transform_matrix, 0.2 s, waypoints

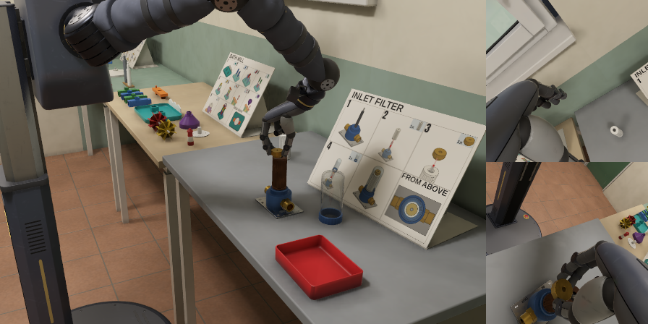R 440 -370 175, 0 0 -100, -44 90 -1, 21, tips 15 28 124, 24 64 126, 6 63 125, -10 43 56, -22 42 51. L 554 -93 595, 0 0 -100, -100 0 0, 96, tips 15 12 123, 21 -106 124, 4 -106 125, -13 -107 122, -28 -104 102. Camera -172 -1296 595, 45 81 -38, 87 -49 -1
right matrix: -0.896 -0.443 0.003 0.440 -0.443 0.896 -0.004 -0.370 0.000 -0.005 -1.000 0.175; gripper: 0.021; thumb: 0.015 0.028 0.124; index: 0.024 0.064 0.126; middle: 0.006 0.063 0.125; ring: -0.010 0.043 0.056; little: -0.022 0.042 0.051
left matrix: 0.000 -1.000 0.000 0.554 -1.000 0.000 -0.001 -0.093 0.001 0.000 -1.000 0.595; gripper: 0.096; thumb: 0.015 0.012 0.123; index: 0.021 -0.106 0.124; middle: 0.004 -0.106 0.125; ring: -0.013 -0.107 0.122; little: -0.028 -0.104 0.102

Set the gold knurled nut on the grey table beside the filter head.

right matrix: -0.999 -0.032 0.000 0.424 -0.032 0.999 -0.005 -0.386 0.000 -0.005 -1.000 0.154; gripper: 0.006; thumb: 0.018 0.050 0.117; index: 0.022 0.050 0.121; middle: 0.006 0.055 0.122; little: -0.022 0.042 0.050
